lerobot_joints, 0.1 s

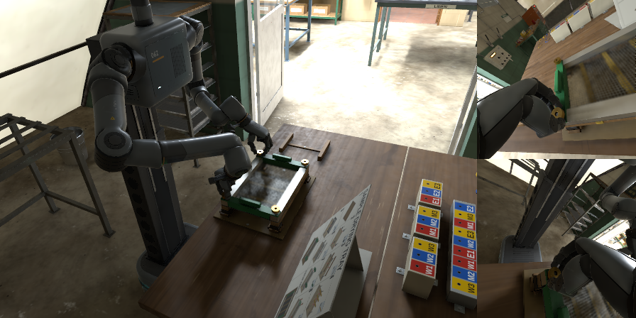R joints 40 55 -63 106 98 -77 -93, 395 -144 100, 0 -1 -100, -78 62 -1, 19, tips 16 29 124, 25 64 124, 6 64 124, -13 40 61. L joints -18 20 -41 120 -29 -77 65, 394 146 99, -1 0 -100, -93 -37 1, 18, tips 17 -30 123, 25 -65 125, 6 -66 123, -13 -41 61. Torso joints 817. Base. Camera 917 -932 893, -41 71 -57, 88 46 -6
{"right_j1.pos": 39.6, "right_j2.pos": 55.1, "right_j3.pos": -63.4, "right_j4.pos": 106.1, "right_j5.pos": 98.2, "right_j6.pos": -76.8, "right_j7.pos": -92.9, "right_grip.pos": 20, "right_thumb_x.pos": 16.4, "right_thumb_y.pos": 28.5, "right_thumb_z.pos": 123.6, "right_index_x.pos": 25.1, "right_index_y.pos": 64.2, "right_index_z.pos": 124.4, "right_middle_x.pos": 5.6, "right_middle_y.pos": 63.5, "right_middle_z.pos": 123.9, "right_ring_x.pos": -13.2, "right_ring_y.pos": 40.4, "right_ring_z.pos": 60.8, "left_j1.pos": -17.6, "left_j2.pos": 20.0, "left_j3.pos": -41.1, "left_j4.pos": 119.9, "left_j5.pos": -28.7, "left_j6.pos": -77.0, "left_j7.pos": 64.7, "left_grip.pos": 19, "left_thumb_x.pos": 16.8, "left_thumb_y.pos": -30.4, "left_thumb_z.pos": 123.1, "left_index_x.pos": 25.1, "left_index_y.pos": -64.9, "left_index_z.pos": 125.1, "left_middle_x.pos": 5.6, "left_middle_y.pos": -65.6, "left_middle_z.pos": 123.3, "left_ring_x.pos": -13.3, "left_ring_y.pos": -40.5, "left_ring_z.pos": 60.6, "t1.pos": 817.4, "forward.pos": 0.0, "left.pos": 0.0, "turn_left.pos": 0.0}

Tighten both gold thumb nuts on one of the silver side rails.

{"right_j1.pos": 33.1, "right_j2.pos": 61.0, "right_j3.pos": -60.0, "right_j4.pos": 112.5, "right_j5.pos": 95.1, "right_j6.pos": -62.8, "right_j7.pos": -75.2, "right_grip.pos": 4, "right_thumb_x.pos": 20.4, "right_thumb_y.pos": 50.5, "right_thumb_z.pos": 116.6, "right_index_x.pos": 24.1, "right_index_y.pos": 54.1, "right_index_z.pos": 121.3, "right_middle_x.pos": 5.6, "right_middle_y.pos": 53.6, "right_middle_z.pos": 119.9, "right_ring_x.pos": -13.2, "right_ring_y.pos": 40.4, "right_ring_z.pos": 58.6, "left_j1.pos": -16.6, "left_j2.pos": 32.8, "left_j3.pos": -40.5, "left_j4.pos": 124.9, "left_j5.pos": -14.0, "left_j6.pos": -65.2, "left_j7.pos": 49.9, "left_grip.pos": 3, "left_thumb_x.pos": 19.8, "left_thumb_y.pos": -58.4, "left_thumb_z.pos": 112.1, "left_index_x.pos": 24.1, "left_index_y.pos": -46.9, "left_index_z.pos": 118.1, "left_middle_x.pos": 5.6, "left_middle_y.pos": -55.6, "left_middle_z.pos": 119.3, "left_ring_x.pos": -13.2, "left_ring_y.pos": -40.5, "left_ring_z.pos": 58.5, "t1.pos": 817.7, "forward.pos": 0.0, "left.pos": 0.0, "turn_left.pos": 0.0}
